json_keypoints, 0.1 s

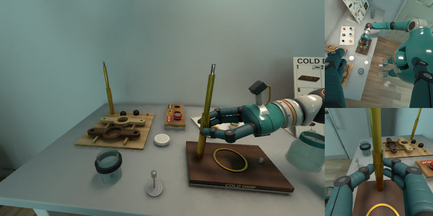R 453 -160 878, 27 91 -30, 96 -28 0, 12, tips 0 -15 145, 12 13 146, -12 14 147. L 380 85 1382, -16 -67 -72, -98 5 17, 126, tips 0 75 145, 12 -74 147, -12 -74 147. Base. Head -9 24. Camera 199 -14 1052, 90 -14 -41, -15 -99 0
{"right": {"points": [420.3, -269.7, 914.3, 437.5, -155.4, 878.1, 468.0, -164.4, 878.3], "thumb": [0.0, -15.2, 144.9], "index": [11.5, 13.2, 146.4], "middle": [-11.5, 14.1, 146.6]}, "left": {"points": [398.7, 165.9, 1468.1, 307.7, 89.0, 1393.7, 451.5, 81.1, 1369.4], "thumb": [0.0, 75.1, 145.4], "index": [11.5, -74.1, 146.5], "middle": [-11.5, -74.1, 146.5]}, "base": [0.0, 0.0, 0.000], "head": [-0.150, 0.420]}

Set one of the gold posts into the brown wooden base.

{"right": {"points": [420.2, -269.6, 912.5, 443.1, -157.2, 876.1, 462.4, -162.9, 876.2], "thumb": [0.0, -13.8, 144.4], "index": [11.5, 12.3, 145.9], "middle": [-11.5, 12.6, 146.1]}, "left": {"points": [398.8, 166.2, 1467.9, 307.8, 89.2, 1393.6, 451.6, 81.2, 1369.2]}, "base": [-0.2, 0.1, 0.000]}
